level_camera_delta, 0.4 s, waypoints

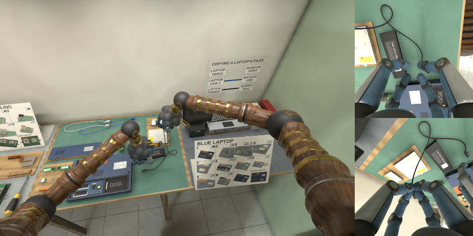R -81 762 641, -37 91 21, -91 -30 -29, 3, tips 0 -10 176, 12 -1 177, 3 12 177, -13 -2 179. L -180 853 472, 10 99 4, 72 -4 -69, 30, tips 0 25 178, 25 0 179, 0 -25 178, -25 0 178. Base. Camera 951, 0 73 68, 100 0 0

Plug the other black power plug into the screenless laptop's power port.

R500500500500500500497t500503498i492501496m498493496r510502494 L508512475493459511499t500500500i500500500m500500500r500500500
